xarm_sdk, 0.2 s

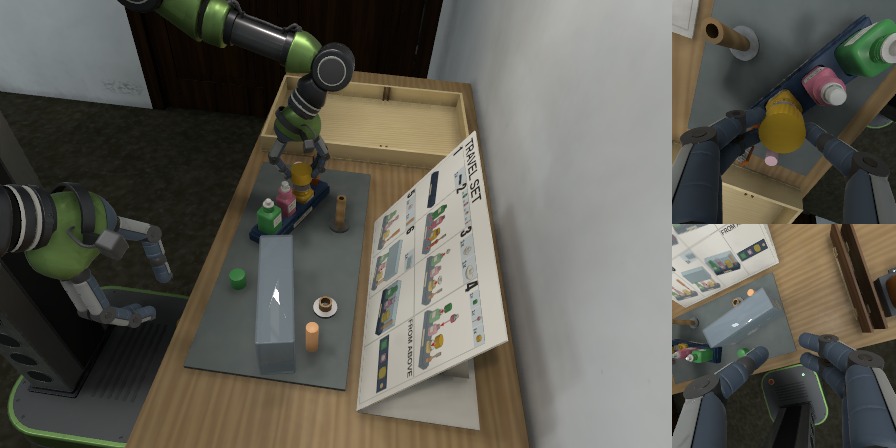R 420 -275 275, 41 11 -91, -21 -95 -21, 31, tips 0 -25 145, 12 23 146, -12 24 147. L 514 173 107, 4 1 -100, -93 -36 -4, 38, tips 0 28 145, 12 -27 147, -12 -28 146. Base. Camera 653 -553 713, -5 69 -72, 99 13 5
right.set_servo_cartesian([419.8, -274.7, 275.0, -166.7, -21.6, -17.4])
right.set_gripper_position(208)
right.move_thumb(0.0, -24.6, 145.4)
right.move_index(11.5, 23.2, 146.1)
right.move_middle(-11.5, 23.7, 146.5)
left.set_servo_cartesian([514.1, 173.0, 107.5, -177.8, -0.3, -68.8])
left.set_gripper_position(256)
left.move_thumb(0.0, 27.6, 144.7)
left.move_index(11.5, -26.7, 146.5)
left.move_middle(-11.5, -28.4, 146.2)
base.move(0.0, 0.0, 0.0)

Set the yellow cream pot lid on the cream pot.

right.set_servo_cartesian([419.9, -274.8, 275.0, -166.7, -21.5, -17.4])
right.move_thumb(0.0, -24.2, 145.6)
right.move_index(11.5, 22.8, 146.0)
right.move_middle(-11.5, 23.9, 146.5)
left.set_servo_cartesian([515.1, 172.8, 100.6, -177.5, -0.2, -68.8])
left.set_gripper_position(158)
left.move_thumb(0.0, 15.5, 141.8)
left.move_index(11.5, -16.9, 144.4)
left.move_middle(-11.5, -18.1, 143.6)
